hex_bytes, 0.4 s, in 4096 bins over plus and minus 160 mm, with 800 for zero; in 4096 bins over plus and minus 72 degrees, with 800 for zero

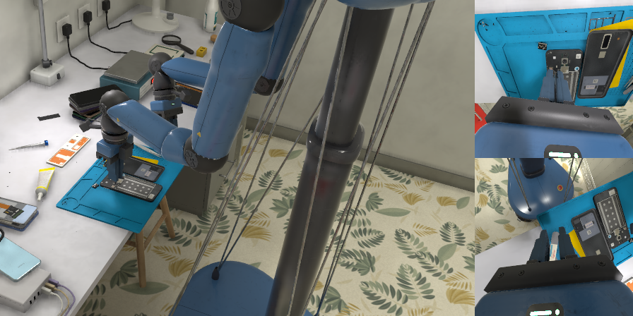R -80 927 1325, 22 88 -42, -52 -26 -81, 22. L -213 941 1152, 0 100 0, 50 0 87, 7. Base. Camera 989, 8 59 80, 99 -13 0

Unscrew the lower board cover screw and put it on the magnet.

800800800800800800C487FF805800802803615FFF800800800
